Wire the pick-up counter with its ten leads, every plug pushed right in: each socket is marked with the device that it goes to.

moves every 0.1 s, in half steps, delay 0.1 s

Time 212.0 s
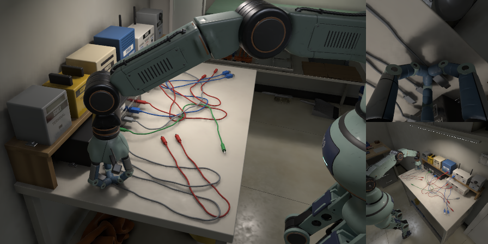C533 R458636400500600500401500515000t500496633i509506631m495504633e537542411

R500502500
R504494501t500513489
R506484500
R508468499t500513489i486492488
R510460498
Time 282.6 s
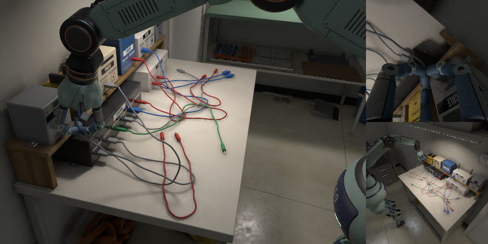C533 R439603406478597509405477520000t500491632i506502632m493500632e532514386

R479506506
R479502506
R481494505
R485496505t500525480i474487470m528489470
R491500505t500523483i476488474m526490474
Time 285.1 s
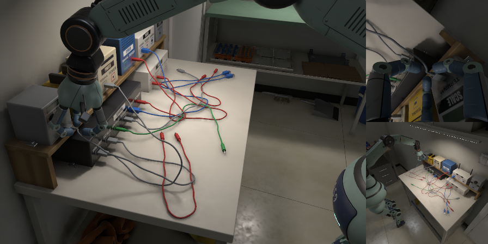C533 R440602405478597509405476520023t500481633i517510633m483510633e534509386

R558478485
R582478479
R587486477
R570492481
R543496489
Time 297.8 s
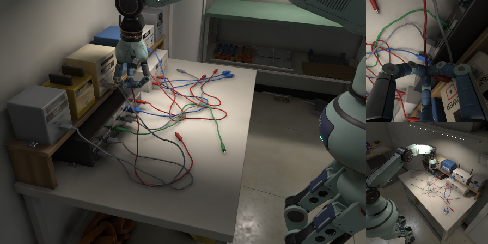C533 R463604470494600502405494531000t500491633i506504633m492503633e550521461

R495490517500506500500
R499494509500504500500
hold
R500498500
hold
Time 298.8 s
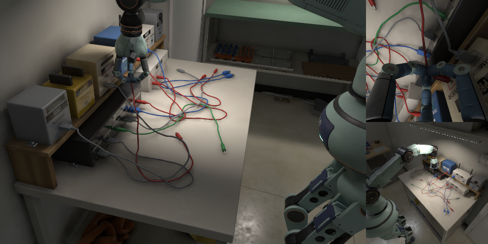C533 R462603474494600502407494536000t500491633i506504633m492503633e550523463

R495508508
R496506508
R496506506
R496504506
R496504506
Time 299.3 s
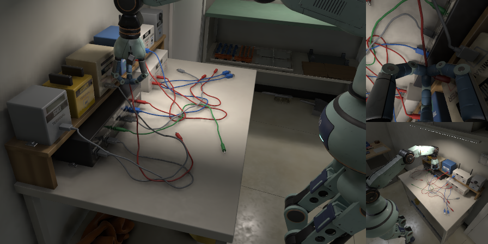C533 R461604476494600502407494536000t500491633i506504633m492503633e549526463

Rt500514489i483490484m519491484
Rt500516486i480488480m521489480
Rt500518484i478487476m524488476
Rt500520482i476486472m526487473
Rt500523478i473484466m529485467
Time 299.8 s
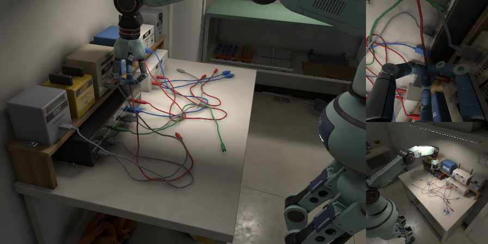C533 R461605476494600502407494536000t500492633i506504633m492503633e549526464

R496496499501504504500t500524477i472484464m530485465
R496492495502506506500
R496490495502506506500m530485465
R494490496502506506500
R490494497
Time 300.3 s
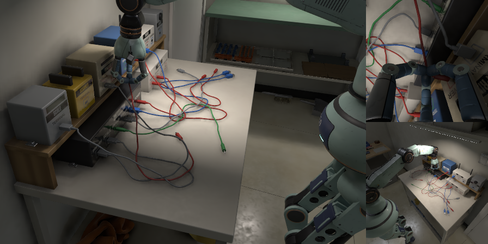C533 R460603475490599504409489540000t500492633i506503633m492502632e550522463

R487494500
R486498503503500501500
R484498504
R482500504
R481502505
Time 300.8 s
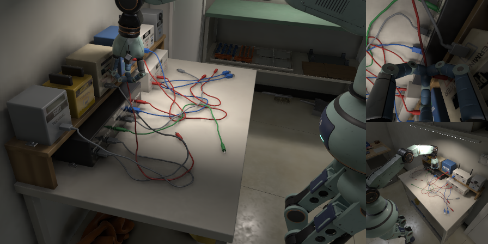C533 R458602475489599505409488541000t500491633i506503633m492502632e549525462

R481502505
R481502505
R482506504
R482506502
R482502502
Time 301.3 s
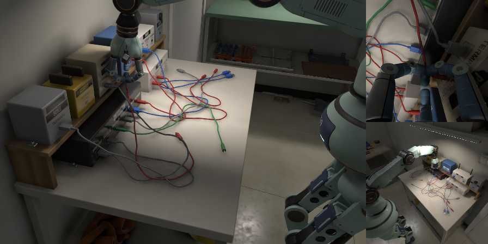C533 R457603476489599505409488541000t500490633i505501633m492500632e548528462

R484496502i472486465
R489498500
R494500500m530488466
R499502498t500524479i474487469m528489470
R502502499t500522481i476488472m526489473
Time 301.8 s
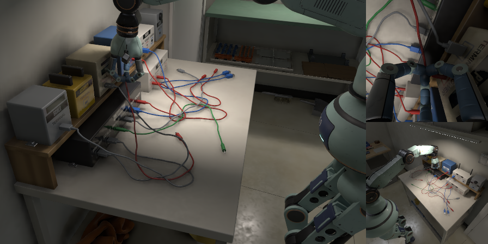C533 R458602475489599505409488541000t500490633i505502633m492500632e549525462

R502500499t500522481i475487471m527489472
Rt500523480i475487470m527488471
Ri474486469m528488470
Rt500523479i474486468m528487469
hold
Rt500516485i481490478m521491479
Rt500502494i497499492m505500493
Rt500491499i509506499m493507500
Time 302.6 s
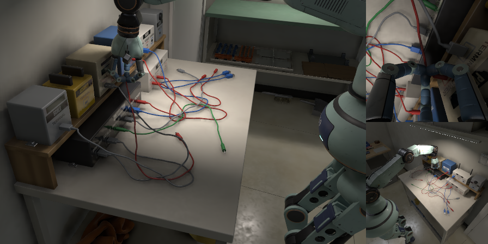C533 R458603475489599505409488540000t500490633i506503633m492502632e550524462

Rt500490500i512507500m491509501
Rt500490501i512508502m490510502
Rt500496500i506504501m494506501
R500502500t500499500m498501500
Rt500501500i499500500
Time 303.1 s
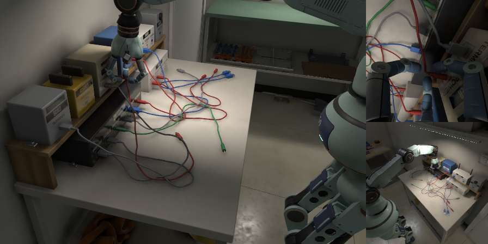C533 R458603475489599505409488540024t500480632i517510632m483511633e549524462

hold
Rm501499500
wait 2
R506492498
R518484496
R537476491
R560474484
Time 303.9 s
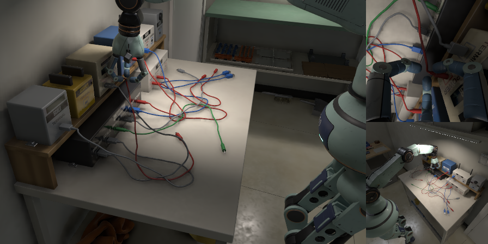C533 R461601475489599505409488540022t500481632i517510632m484510632e553516462

R580480479
R585488477
R570492483
R547494489
R521498494
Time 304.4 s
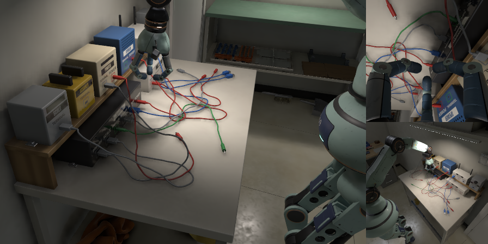C533 R480596469488599505409487540022t500481632i517510632m484510632e565495459

hold
hold
hold
R516512490497508499500
R532526478495520498500
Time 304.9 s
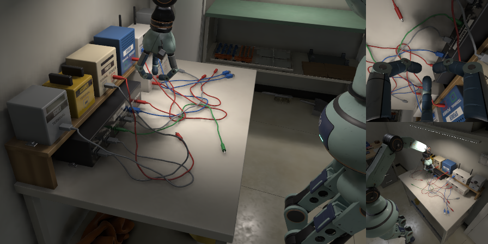C533 R481596469489599505410488541022t500481632i517510632m484510632e565494459

R557544458494534496500
R579560442493546492500
R587568436492552490500
R587572436493554492500
R574576445495546493500
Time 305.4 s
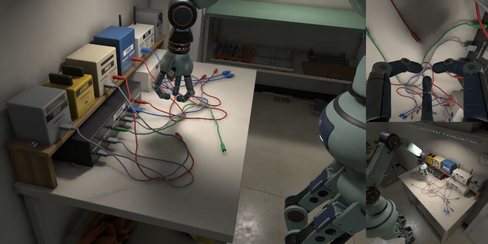C533 R500612455496600501432496573022t500481632i517510632m484510632e568491453

R554572461497532492500
R529556479498518494500
R512538493
R502516499
hold
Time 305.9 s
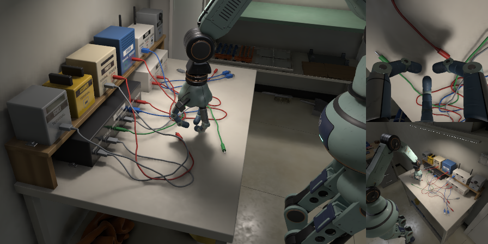C533 R511627447500600500449500586022t500481632i517510632m484510632e564496451

hold
hold
R491508493500498500500t500501500i498498499m502499499
R482518485500494500500t500506497i492495495m508495495
R475528479500490500500t500503499i496498498m504498498
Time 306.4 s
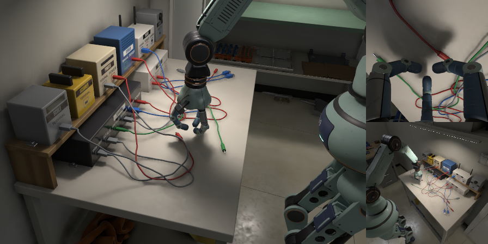C533 R508629446500600500447500585018t500483632i514508631m486508631e562498450

R472534476500490500500t500507496i491495494m509495494
R481534482501494502500t500498502i503502503m497502503
R490530491499496503500
R497522497m494503504
R500514500500500500500
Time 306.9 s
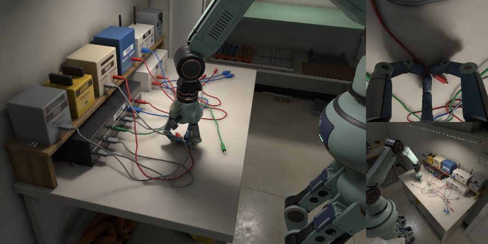C533 R504637442500600500442500581016t500484632i514508632m486508632e557506448

R500506500
Rt500499501i502501501
Rm498501501
Rt500498502i502501502m498501502
Rt500503502i498498502m503498502
Rt500504501i497498501m503498501
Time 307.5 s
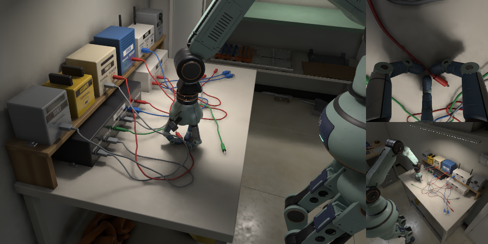C533 R504637442500600500442500582016t500484632i514508632m486508632e557506447

Rm504498501
Rt500504500i496498500m504498500
Rt500503501i496498501m504498501
Rt500503501m504498501
Rt500504501i496498501m504498501
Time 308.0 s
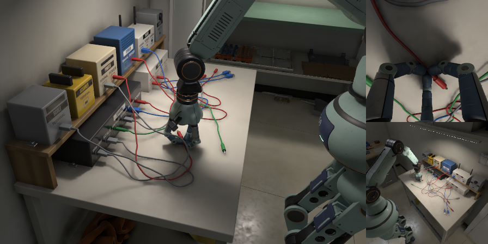C533 R504637442500600500442500582005t500489632i509506633m492505633e557506447

Rt500505500i496497500m504497500
Rt500500499i499499500m505497500
Rt500504497i495497496m505497496
Rt500509494i489493491m511493491
Rt500514490i483490485m516491485
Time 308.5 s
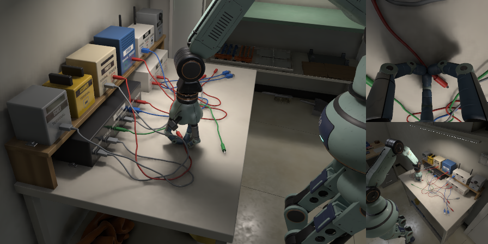C533 R504637442500600500442500582002t500490633i509505633m493504633e557506447

Rt500515490i482489484m518490484
Rt500513490
Ri482490485
hold
hold
